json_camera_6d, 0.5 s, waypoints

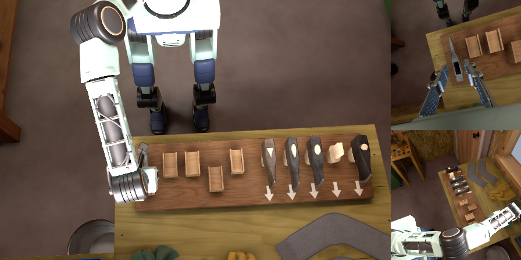R -148 128 1120, -2 2 100, 100 -6 2, 42. Base. Camera 1262, 0 -35 -94
{"arm": {"position": [-0.148, 0.128, 1.120], "rotation": [-0.057, -0.998, 0.020, 0.998, -0.056, 0.020], "gripper": 0.042}, "base": [0.000, 0.000, 0.000]}

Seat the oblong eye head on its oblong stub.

{"arm": {"position": [-0.149, 0.131, 1.186], "rotation": [-0.053, -0.998, 0.020, 0.998, -0.053, 0.019], "gripper": 0.042}, "base": [0.000, 0.000, 0.000]}
